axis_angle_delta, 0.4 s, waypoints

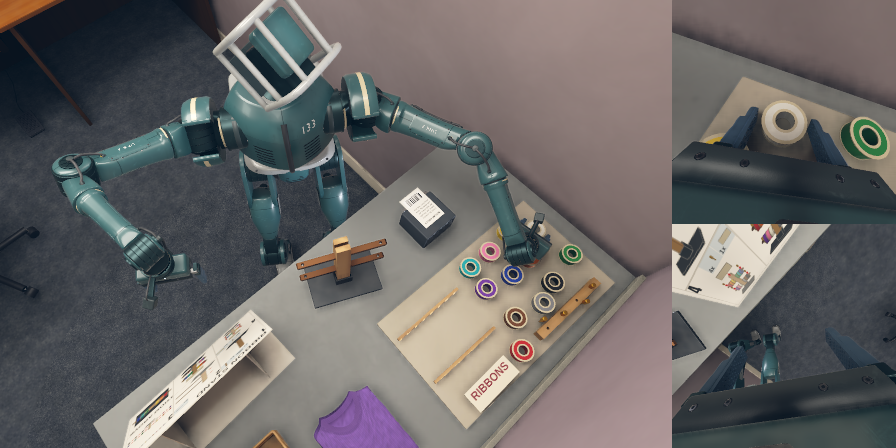R 433 -319 222, 0 0 -100, 0 -100 0, 110. L 402 682 31, -48 62 -62, 79 61 0, 70. Base. Camera 821 12 1274, -41 7 -91, 19 98 -1

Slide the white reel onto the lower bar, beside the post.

right position: 0.0 0.0 0.0
left position: 0.0 0.0 -0.5; rotation: -0.28 -0.95 -0.14 0.1
base: 0.0 0.0 0.0
